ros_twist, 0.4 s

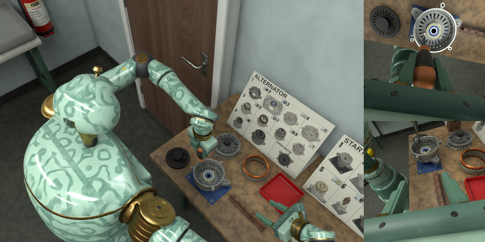R 396 -376 223, -1 88 -48, 100 1 -1, 60. L 376 -68 249, -1 1 -100, -1 -100 -1, 29. Base. Camera -71 -521 1283, 38 47 -80, 76 -65 -3

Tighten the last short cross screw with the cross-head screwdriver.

right_twist: {linear: {x: 0.000, y: 0.000, z: 0.000}, angular: {x: 0.00, y: 0.00, z: 0.00}}
right_gripper: {position: 0.060}
left_twist: {linear: {x: 0.003, y: 0.000, z: -0.016}, angular: {x: -0.01, y: 0.01, z: 0.36}}
left_gripper: {position: 0.000}
cmd_vel: {linear: {x: 0.000, y: 0.000}, angular: {z: 0.000}}
